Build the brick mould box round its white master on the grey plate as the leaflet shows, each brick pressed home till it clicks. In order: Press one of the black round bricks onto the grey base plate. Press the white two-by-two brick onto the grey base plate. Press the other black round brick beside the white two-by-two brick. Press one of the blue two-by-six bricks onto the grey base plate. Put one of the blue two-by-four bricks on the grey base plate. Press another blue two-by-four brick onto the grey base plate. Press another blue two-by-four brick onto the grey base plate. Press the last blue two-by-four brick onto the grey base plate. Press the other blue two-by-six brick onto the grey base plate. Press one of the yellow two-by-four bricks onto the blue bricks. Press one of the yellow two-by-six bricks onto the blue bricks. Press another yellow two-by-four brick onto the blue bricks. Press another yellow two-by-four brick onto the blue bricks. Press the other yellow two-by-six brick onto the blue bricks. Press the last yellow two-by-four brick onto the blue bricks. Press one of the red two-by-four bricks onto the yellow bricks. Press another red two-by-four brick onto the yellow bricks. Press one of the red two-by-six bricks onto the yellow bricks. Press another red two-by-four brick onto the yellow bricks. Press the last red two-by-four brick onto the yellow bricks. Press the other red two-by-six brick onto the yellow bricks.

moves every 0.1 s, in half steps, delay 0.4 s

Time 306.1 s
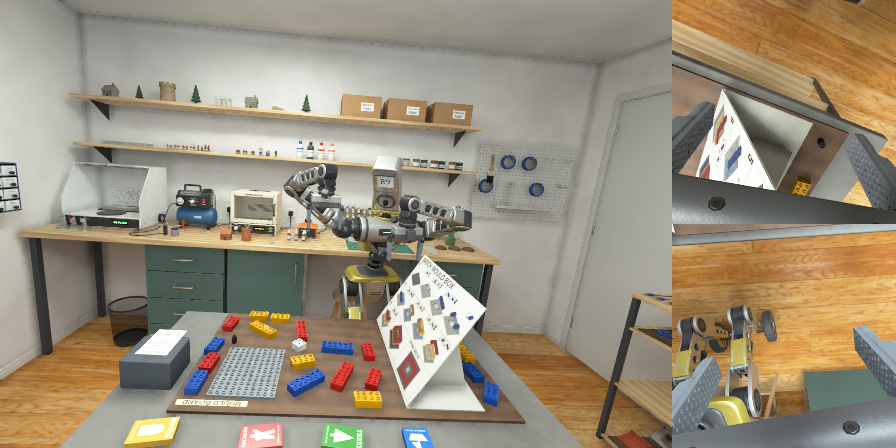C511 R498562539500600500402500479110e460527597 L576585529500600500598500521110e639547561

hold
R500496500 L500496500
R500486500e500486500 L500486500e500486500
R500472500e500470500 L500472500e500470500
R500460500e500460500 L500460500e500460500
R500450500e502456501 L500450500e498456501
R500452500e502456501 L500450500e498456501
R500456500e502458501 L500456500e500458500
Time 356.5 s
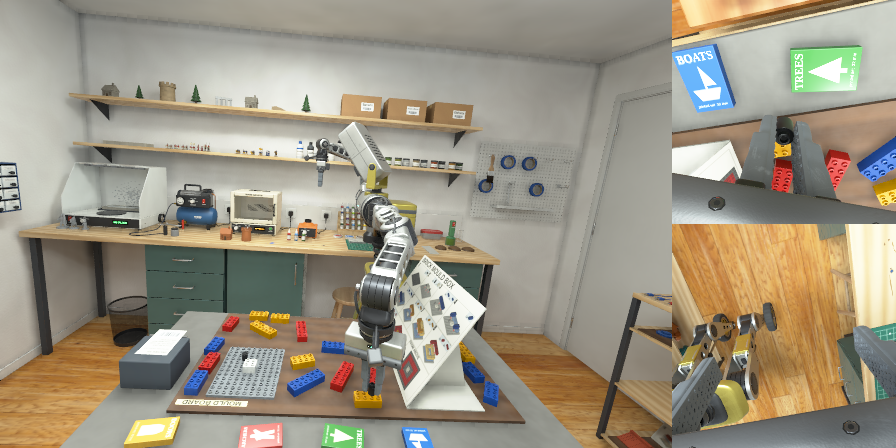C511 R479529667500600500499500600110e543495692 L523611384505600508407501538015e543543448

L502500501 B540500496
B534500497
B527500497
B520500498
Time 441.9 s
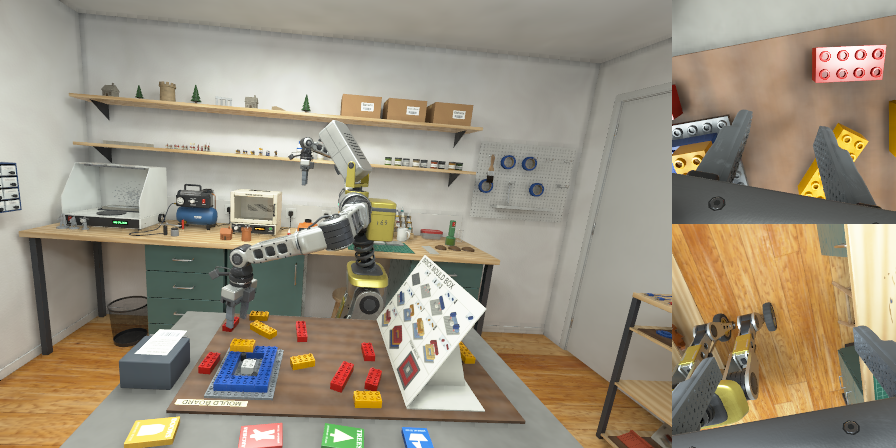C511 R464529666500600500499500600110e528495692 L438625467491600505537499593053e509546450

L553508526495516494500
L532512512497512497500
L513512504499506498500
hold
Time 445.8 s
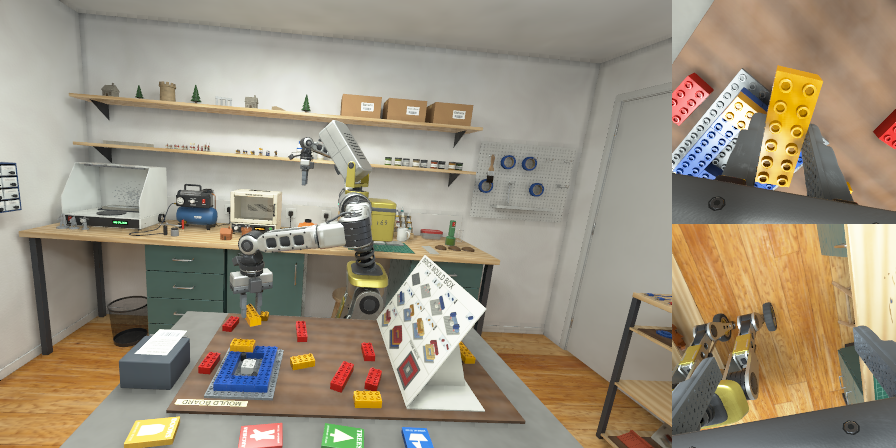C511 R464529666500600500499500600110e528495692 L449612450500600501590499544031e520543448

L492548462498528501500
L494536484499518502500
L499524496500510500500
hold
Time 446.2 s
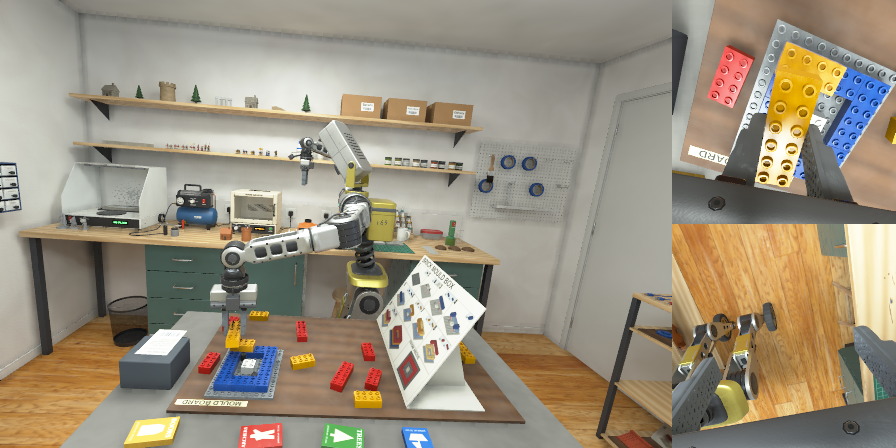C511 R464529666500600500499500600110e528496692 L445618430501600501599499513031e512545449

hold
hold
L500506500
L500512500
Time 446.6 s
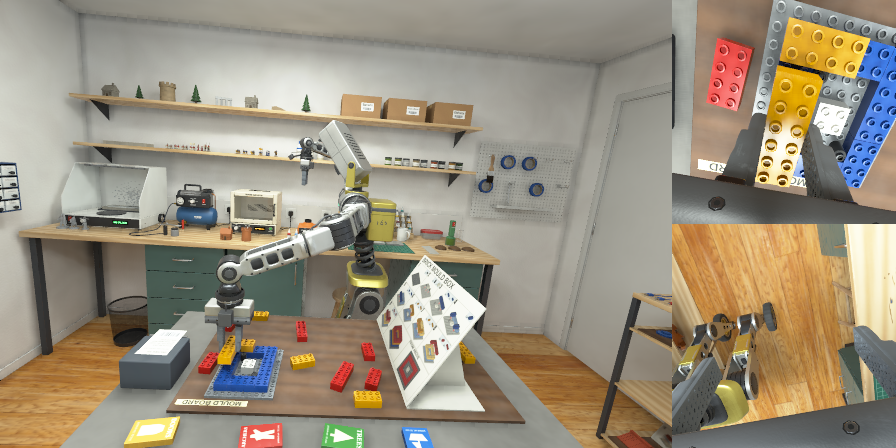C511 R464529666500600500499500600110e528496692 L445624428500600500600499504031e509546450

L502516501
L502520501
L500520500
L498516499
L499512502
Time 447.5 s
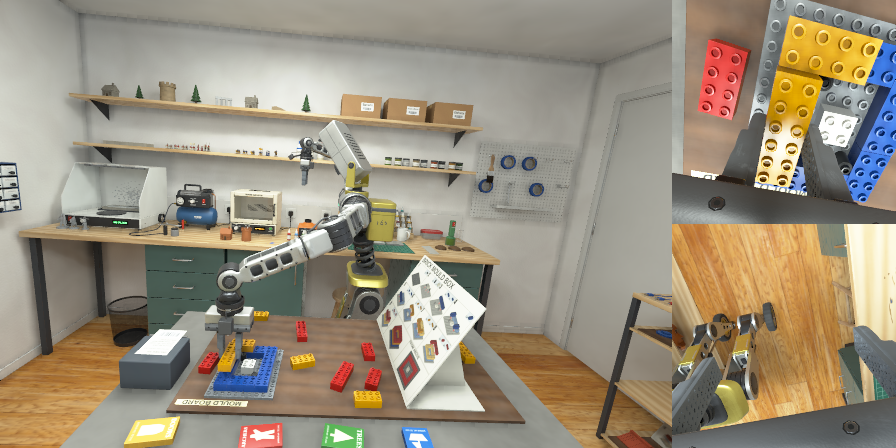C511 R464529666500600500499500600110e528496692 L445629428501600500600499504031e507547451

L500524500
L500530500
L500536500
L500538500
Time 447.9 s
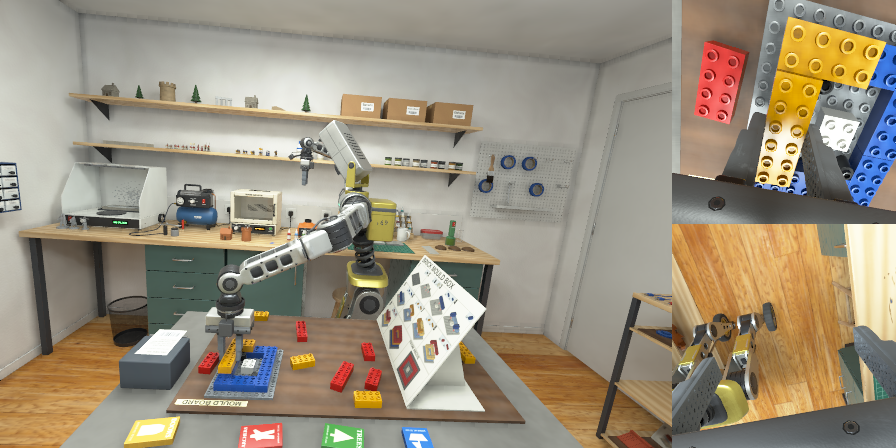C511 R464529667500600500499500600110e528495692 L445630428500600500600500504031e507548451

hold
hold
L500520500
L500510500
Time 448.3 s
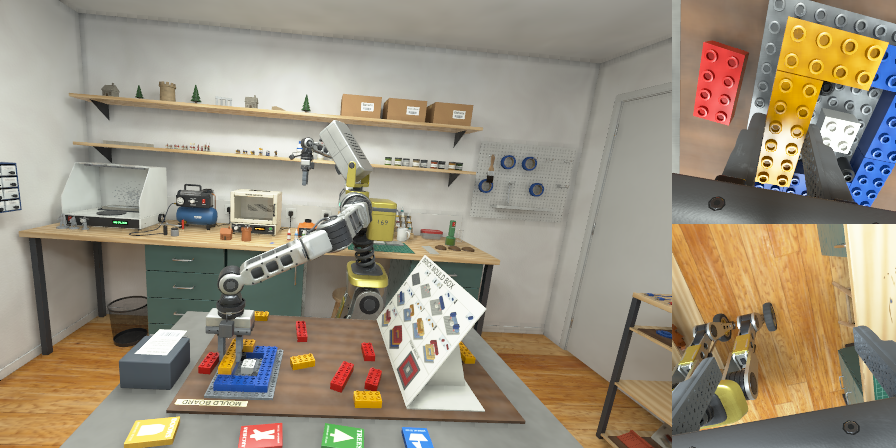C511 R465529667500600500499500600110e528496692 L445631428500600500600500504031e506548451

L500504500
L500502500501502498510
L500502500501502498507
hold
hold
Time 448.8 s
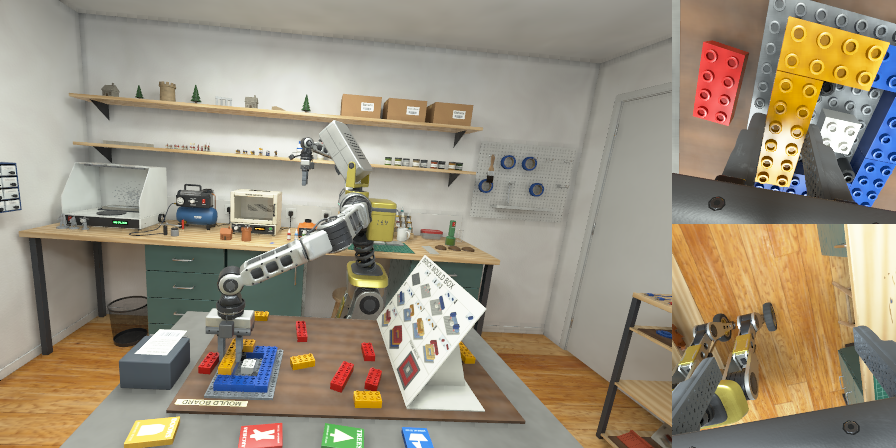C511 R464529666500600500499500600110e528496692 L445631428500600500600500504031e507548451

hold
hold
hold
L500478500
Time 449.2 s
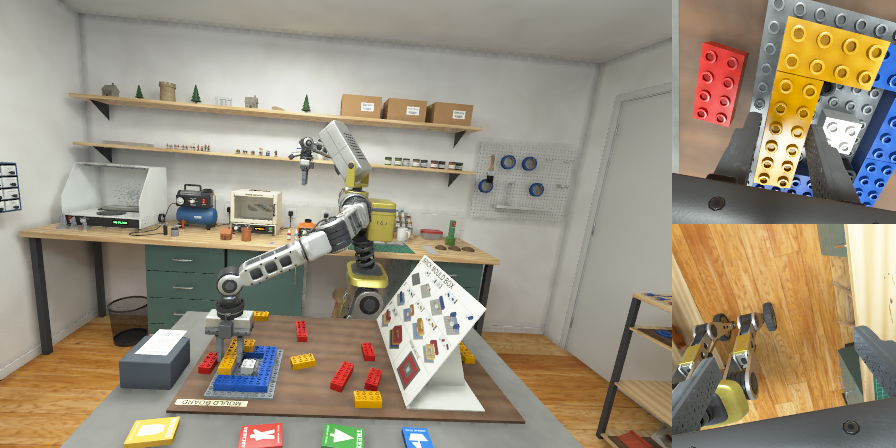C511 R464529666500600500499500600110e528496692 L445631428501600500600499503038e507548451

L501456504
L501452523
L500462550500498500540
L501484582500498500540
L501504609500498500538
L501514623
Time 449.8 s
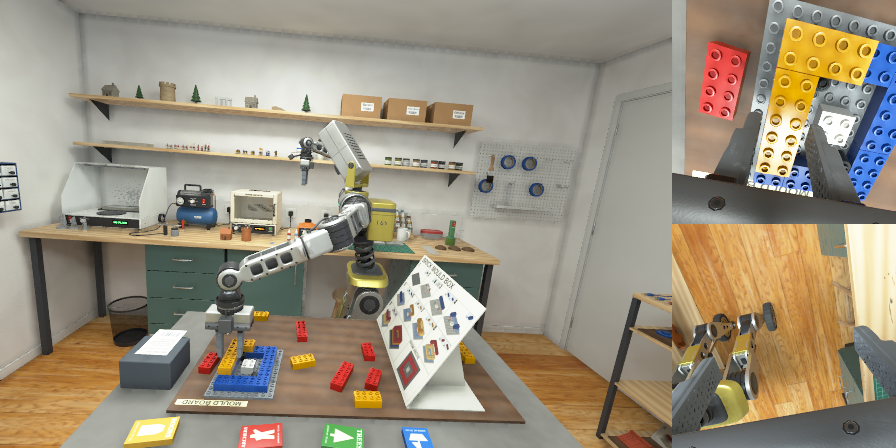C511 R464529666500600500499500600110e528495692 L445625429501600500600499503038e510546450

L502516628
L501510630
L501504630e471502506
L504502628502498501500e459502511
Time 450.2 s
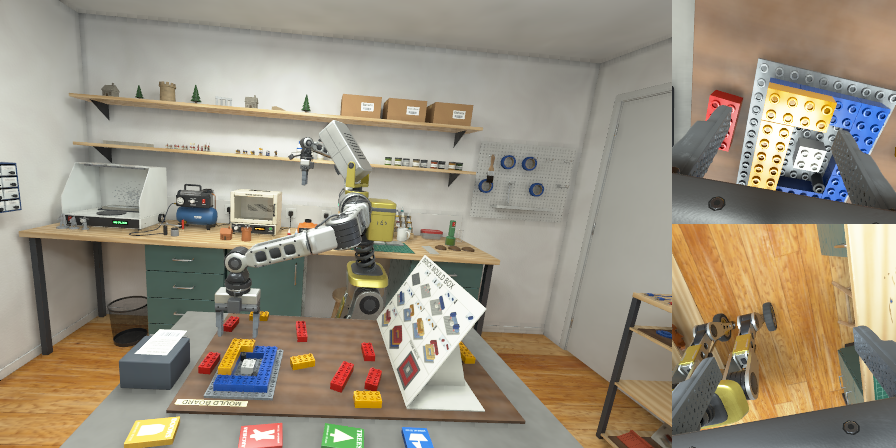C511 R464529666500600500499500600110e528496692 L445622449500600500600500504084e513545449

L501502623e449508516
L501510602e449508518
L502516578e455508518
L501516546e474508511
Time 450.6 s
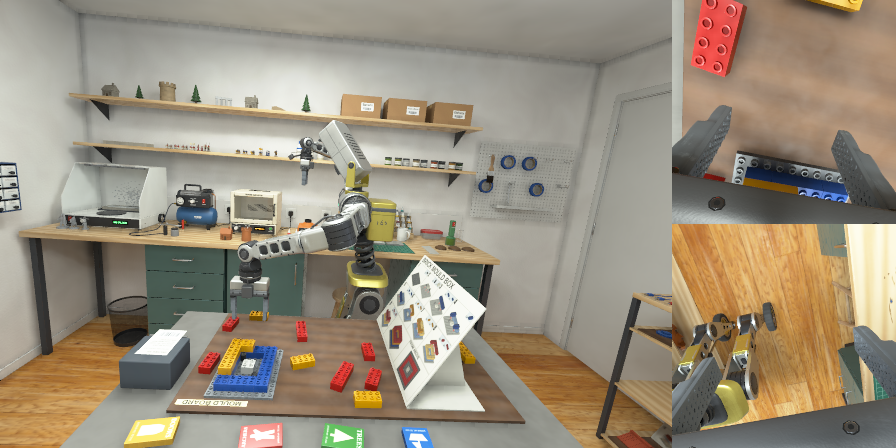C511 R464529666500600500499500600110e528495692 L446624478500600500600500504084e507546451

L501514519e488510507
L501510504
hold
hold
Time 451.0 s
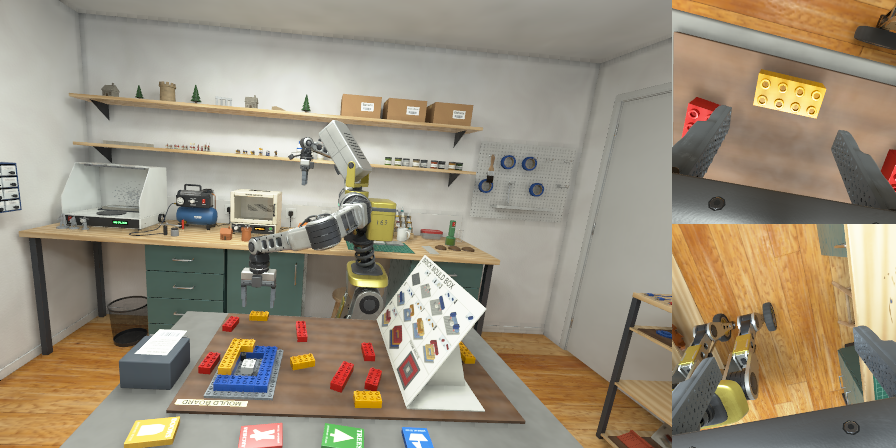C511 R464529666500600500499500600110e528496692 L446627499500600500600500505084e497548454

hold
hold
hold
hold
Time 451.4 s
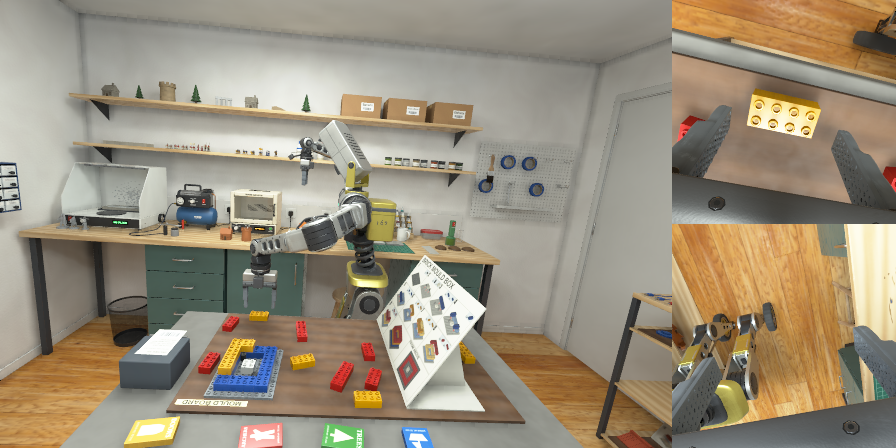C511 R464529666500600500499500600110e528495692 L446628500500600501600500505084e497549455

hold
L501514498
L501530498
L501536498
L500534500
L500524500
L500514500
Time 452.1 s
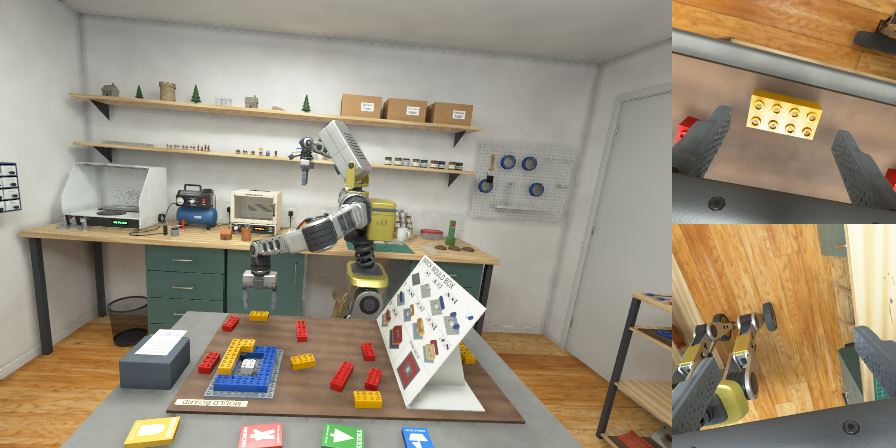C511 R464529666500600500499500600110e528495692 L446631499500600501600500505084e497550455

hold
hold
L500500500500500500460
L500500500500500500460
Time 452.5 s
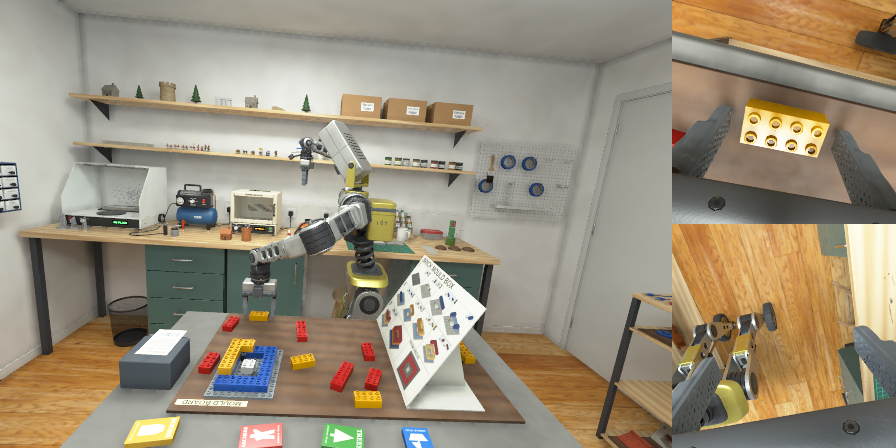C511 R464529666500600500499500600110e528495692 L446637499500600501600500505084e495552456

L500500500500500500460
L500500500500500500490
L500500500500500500490
L500500500500500500490
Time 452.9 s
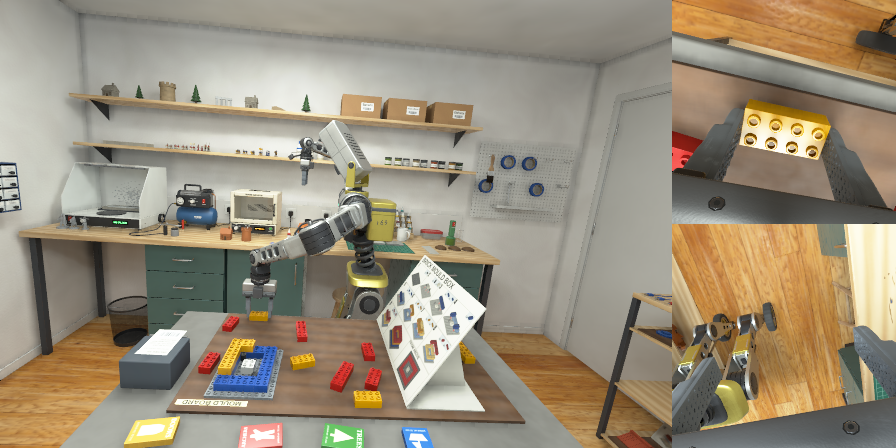C511 R464529666500600500499500600110e528495692 L446637499500600501600500505063e495552456

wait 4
L500480500
L499456498
L500438485
L503430470
L502442436
L503464405
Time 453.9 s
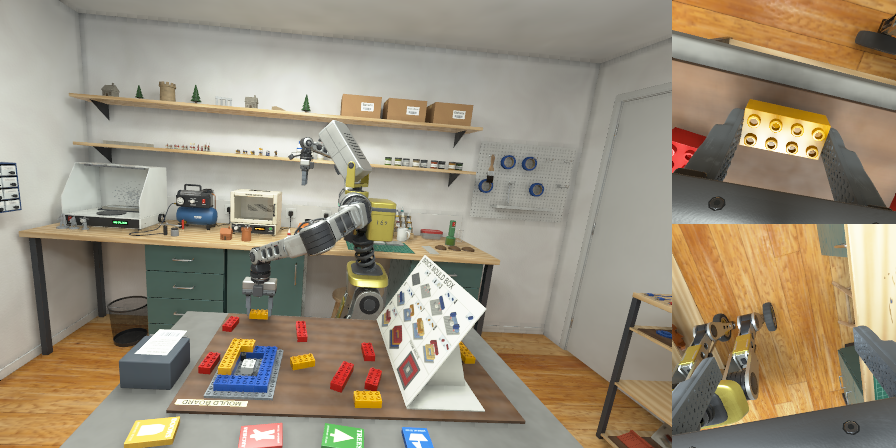C511 R464529666500600500499500600110e528495692 L446632499500600501600500505063e497550455

L504486387
L504496382
L504498380
L505498378498502499500
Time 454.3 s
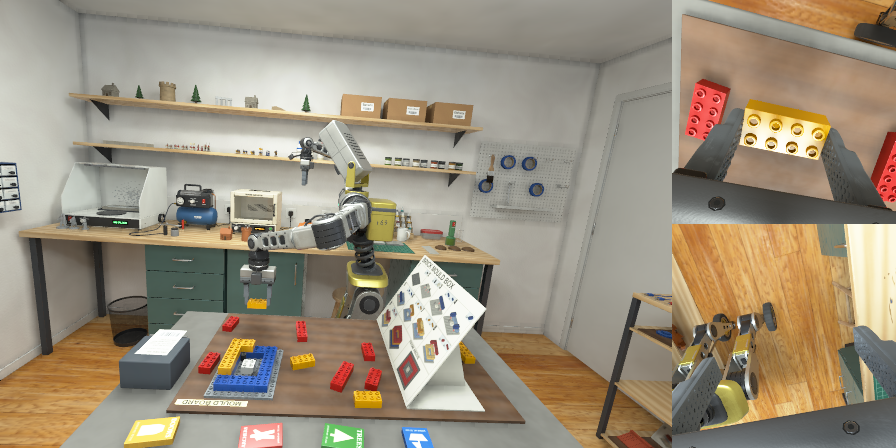C511 R464529666500600500499500600110e528495692 L447620486500600501600500505063e507546451

L505494378
L506490381
L506488381
L504488380
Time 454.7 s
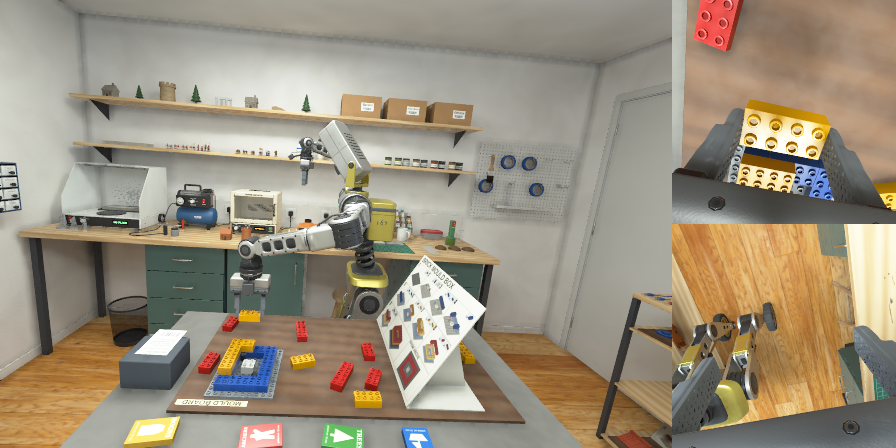C511 R464529666500600500499500600110e528495692 L448619459500600501600500505063e516544449

L503494384
L503504390e461502505
L502522415
L500532444
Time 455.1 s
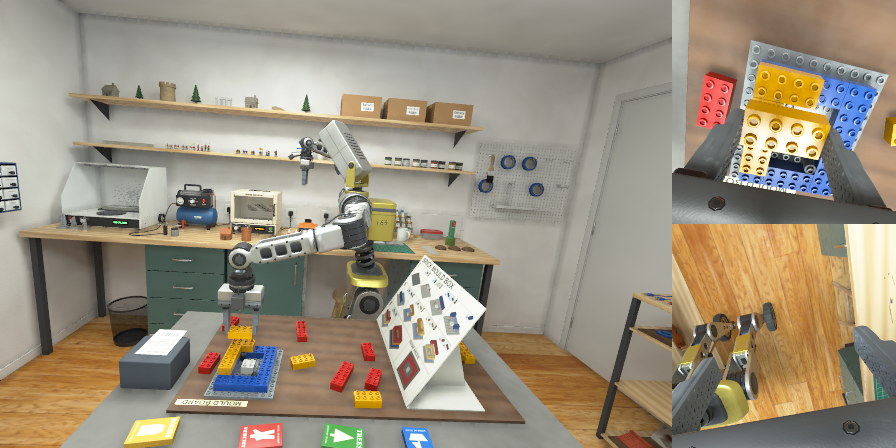C511 R464529666500600500499500600110e528495692 L449617432500600501600500504063e516544448

L502532473
L500520492
L499508498
L500502500
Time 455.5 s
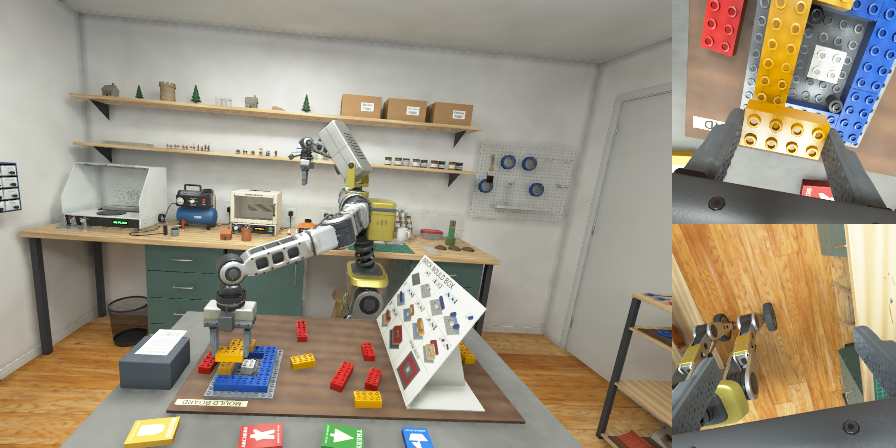C511 R464529666500600500499500600110e528495692 L449621413500600501600500504063e508546450

hold
L500500500
hold
hold
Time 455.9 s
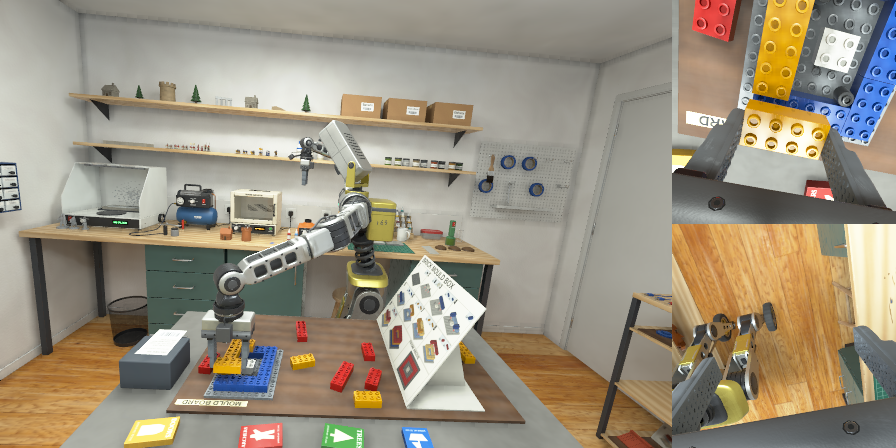C511 R464529666500600500499500600110e528495692 L449623412500600500600500504063e506547451

L500504500
L501508498
L501514498
L501520498
L500520500
L499516502
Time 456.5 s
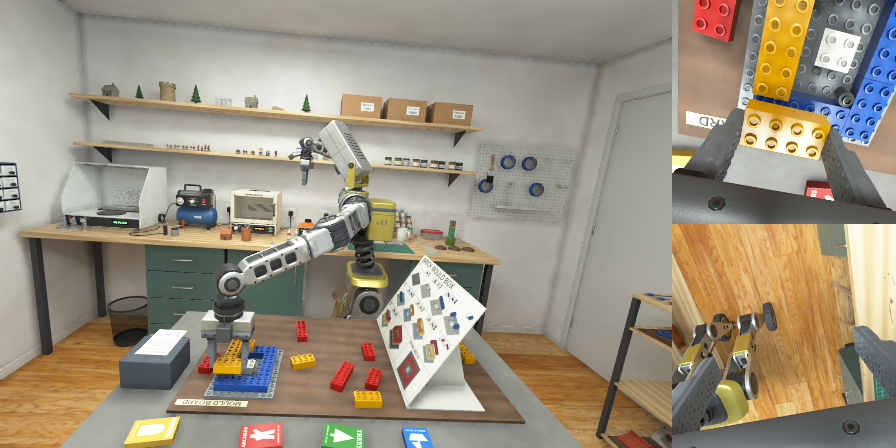C511 R464529666500600500499500600110e528495692 L449624412500600500600500504063e506548451

L499512502
L500508500
L500508500
L500510500
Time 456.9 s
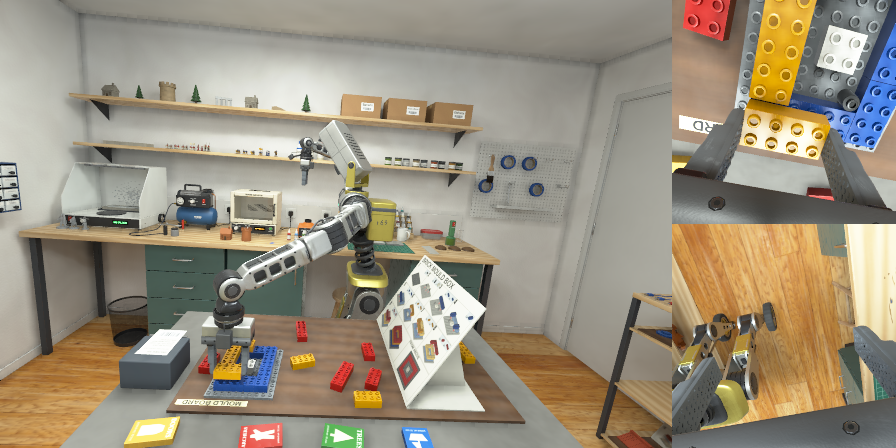C511 R464529666500600500499500600110e528495692 L449628412500600500600500504063e504549452

L500514500
L500520500
L500528500
L500532500
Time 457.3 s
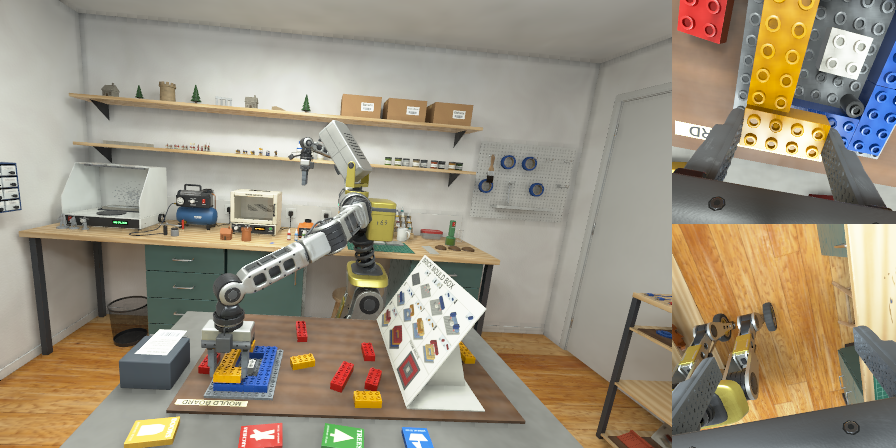C511 R464529666500600500499500600110e528495692 L449630412500600500600500504063e504550452

L500534500
hold
hold
L500510500
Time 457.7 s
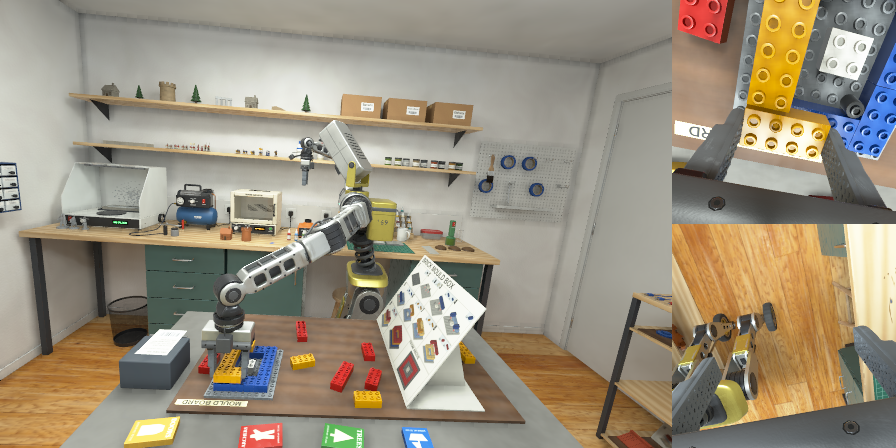C511 R465529667500600500499500600110e528495692 L449630412500600500600500505063e503551453

L500496500
L500490500
L501486502
L501488502
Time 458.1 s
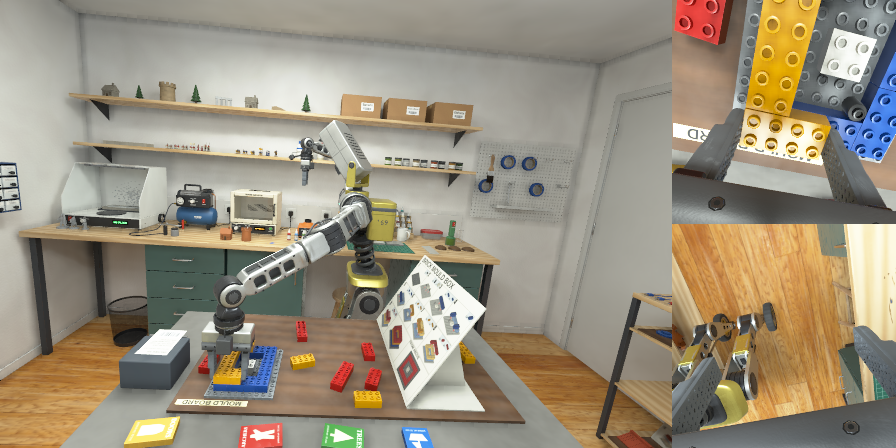C511 R464529667500600500499500600110e528496692 L449631412500600500600500504063e503551452

L500496500502500501500
hold
L499504502
L499506502
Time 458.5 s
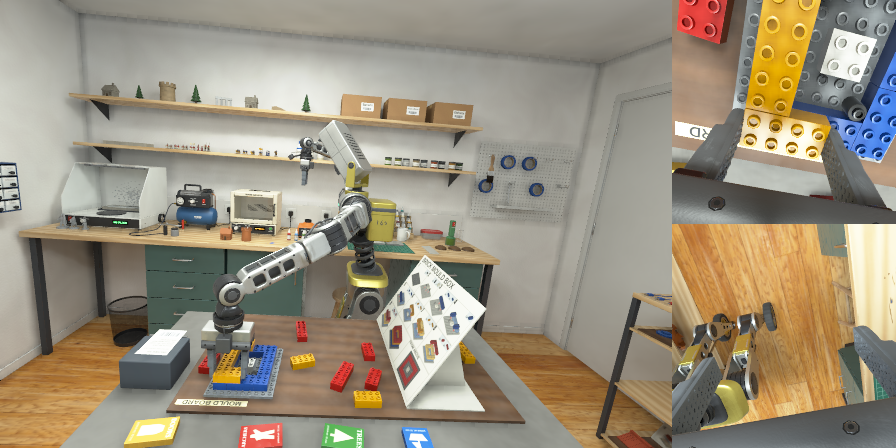C511 R464529666500600500499500600110e528495692 L449629412500600500600500504063e504550452

L500510500
L502512501
L501512502
L501518502
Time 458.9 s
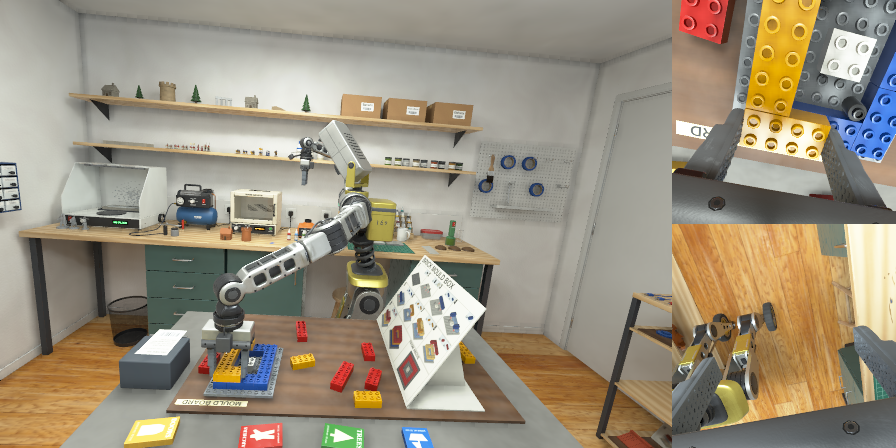C511 R464529666500600500499500600110e528495692 L449630412500600500600500504063e504550452

L501524502
hold
hold
hold
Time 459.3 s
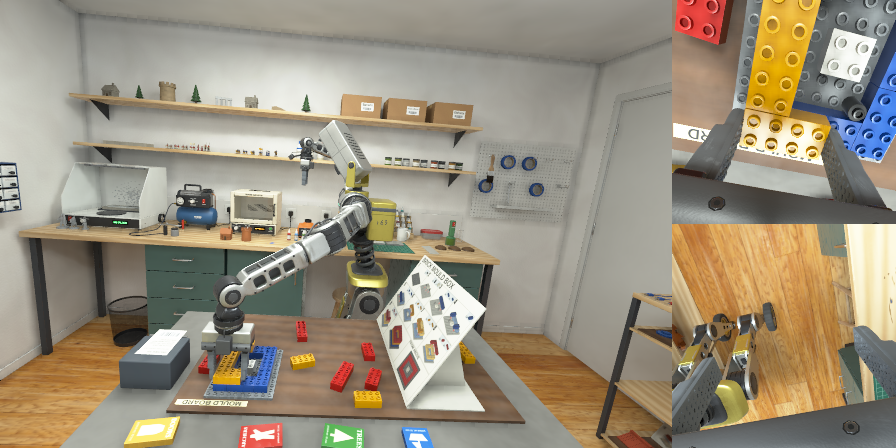C511 R464529667500600500499500600110e528495692 L449631412500600500600500504063e503551452

L501516502
L501508502
L501504502
L501502502502500501510
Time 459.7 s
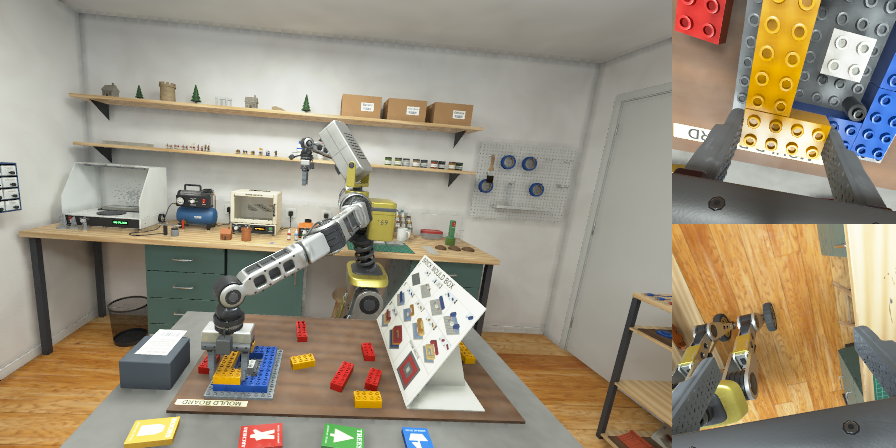C511 R464529667500600500499500600110e528495692 L449631412500600500600500504063e503551453

L501502502502500501507
L500502500
L500500500500500500500
hold
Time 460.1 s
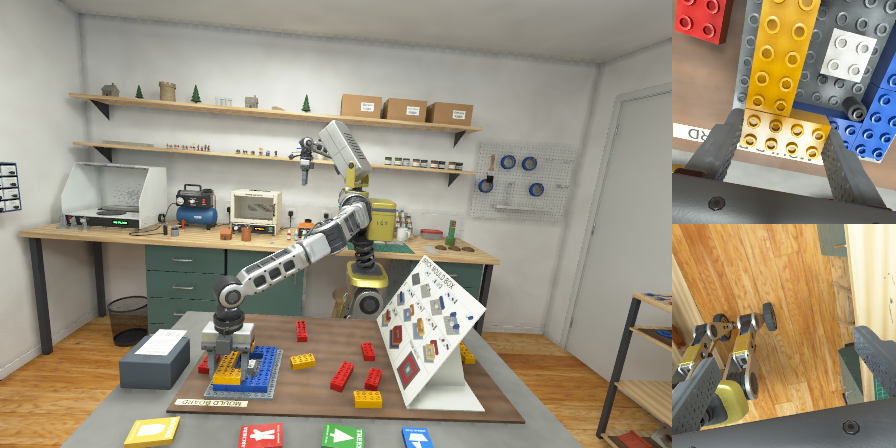C511 R464529666500600500499500600110e528496692 L449631412500600500600500504068e504550452

hold
hold
L501478498
L504456499500496500500
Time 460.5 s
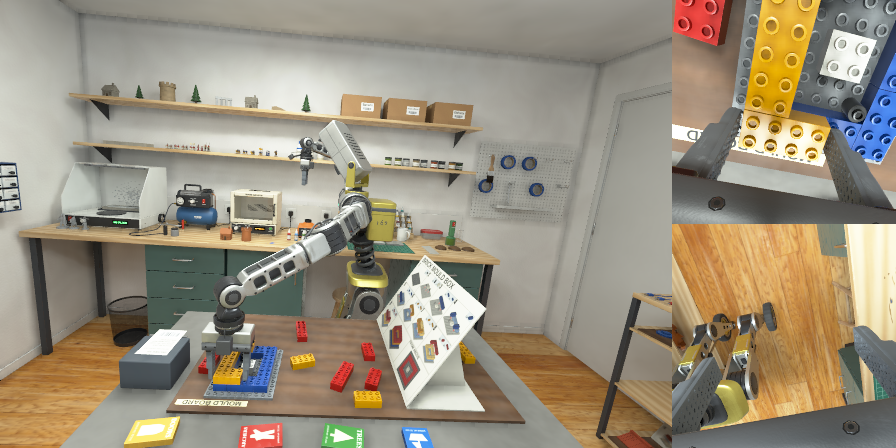C511 R464529666500600500499500600110e528495692 L449631412500600500600500504070e504551452

L521454500500476500500
L542464498500458500479
L574480495500450500500
L599498496501448498500
L612510496502448501500
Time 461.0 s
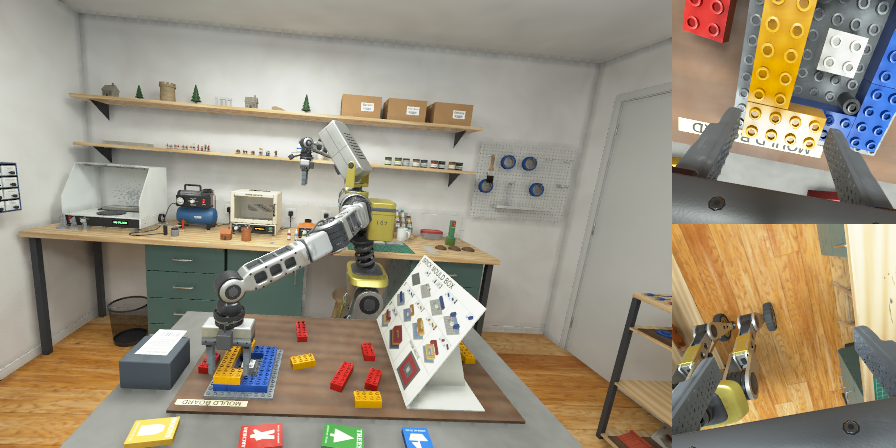C511 R464529666500600500499500600110e528495692 L450625412500600500600500508070e509547450

L614514496502448501500
L614512496500448500500e592482506
L612508496500448500500e586486513
L610506495500448500500e577484516
